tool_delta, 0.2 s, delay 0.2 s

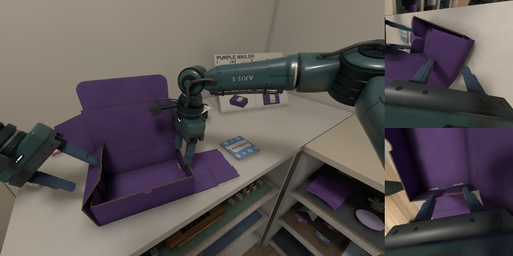R -27 313 382, -15 99 -4, -41 -3 91, 63. L -251 283 271, 59 77 23, -67 63 -39, 67. Base. Camera 394, 0 52 86, 100 0 0

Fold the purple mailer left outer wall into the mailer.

R496497518503499500502 L497495542480499514493 B500500500
